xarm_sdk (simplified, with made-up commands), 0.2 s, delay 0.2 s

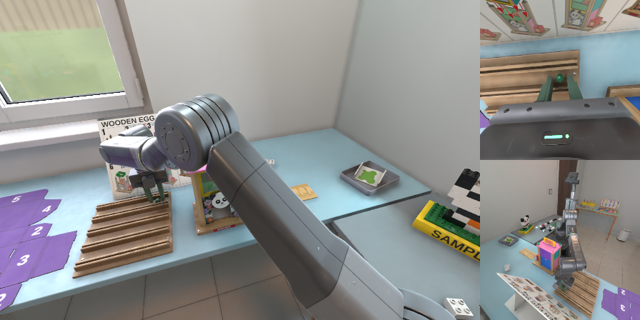R 649 373 794, 0 0 -100, -1 -100 0, 28. Base. Camera 21 242 1303, 81 -22 -54, -29 -96 -3
arm.set_servo_cartesian([649.0, 372.6, 794.5, 179.9, 0.0, -0.5])
arm.set_gripper_position(214)
base.move(0.0, 0.0, 0.0)

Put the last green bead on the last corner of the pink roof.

arm.set_servo_cartesian([648.8, 372.8, 783.0, 180.0, 0.0, -0.5])
base.move(-0.2, 0.2, 0.0)
